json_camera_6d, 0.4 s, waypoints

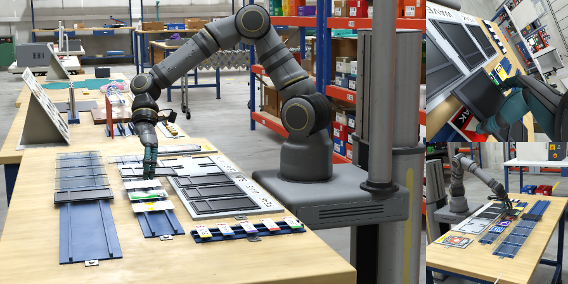R -159 70 1558, -13 98 15, 22 18 -96, 78, tips 13 -5 104, 18 85 104, 3 86 105. Base. Camera 423, -2 -98 -20
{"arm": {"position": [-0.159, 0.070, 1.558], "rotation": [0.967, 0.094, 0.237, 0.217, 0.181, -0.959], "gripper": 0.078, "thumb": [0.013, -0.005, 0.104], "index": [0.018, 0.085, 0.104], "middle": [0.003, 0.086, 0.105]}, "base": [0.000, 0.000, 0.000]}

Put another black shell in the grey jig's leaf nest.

{"arm": {"position": [-0.086, 0.050, 1.665], "rotation": [0.962, 0.118, 0.248, 0.224, 0.183, -0.957], "gripper": 0.064, "thumb": [0.013, 0.002, 0.106], "index": [0.018, 0.078, 0.106], "middle": [0.003, 0.083, 0.105]}, "base": [0.000, 0.000, 0.000]}
